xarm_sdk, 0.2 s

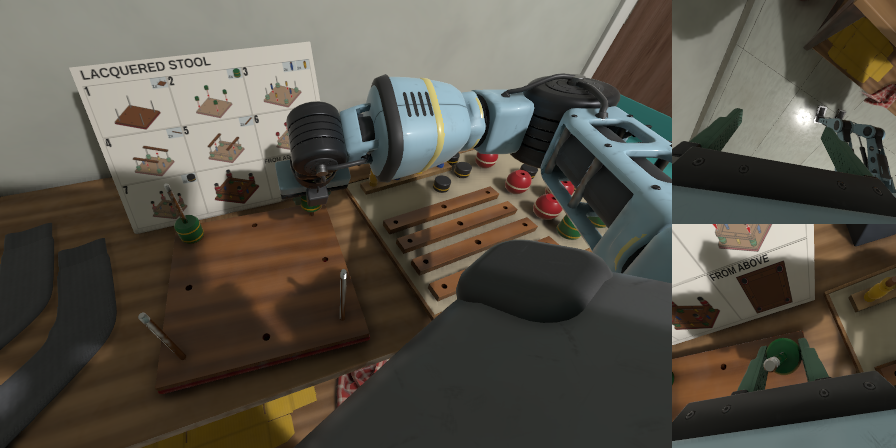R 565 -288 69, 44 -21 -87, -42 -91 0, 40. L 303 547 156, 0 0 -100, 0 -100 0, 110. Base. Head -39 47. Camera 192 -50 461, 53 -43 -73, -63 -78 0
right.set_servo_cartesian([564.8, -288.2, 69.5, 179.7, -29.3, -24.5])
right.set_gripper_position(312)
left.set_servo_cartesian([303.2, 547.5, 156.2, -180.0, 0.0, 0.1])
left.set_gripper_position(850)
base.move(0.0, 0.0, 0.0)
head.move(-38.9, 46.9)

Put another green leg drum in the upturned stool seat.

right.set_servo_cartesian([564.3, -287.8, 50.9, 179.8, -29.4, -24.5])
right.set_gripper_position(9)
left.set_servo_cartesian([303.2, 547.7, 156.0, -180.0, 0.0, 0.1])
base.move(-0.1, -0.1, 0.0)
